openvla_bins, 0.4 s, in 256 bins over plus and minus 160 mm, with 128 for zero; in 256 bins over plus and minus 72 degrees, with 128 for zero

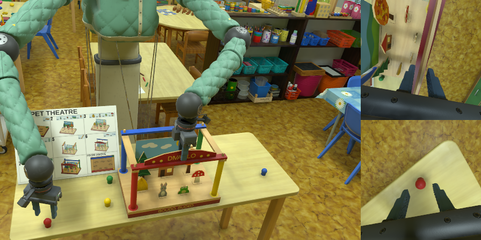R -476 331 1152, -11 84 53, -99 -16 4, 50. L 7 127 1193, -11 84 53, 31 53 -79, 25. Camera 1006, 11 -84 -53

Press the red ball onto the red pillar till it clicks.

127 140 135 128 128 128 116 133 115 122 128 127 127 59
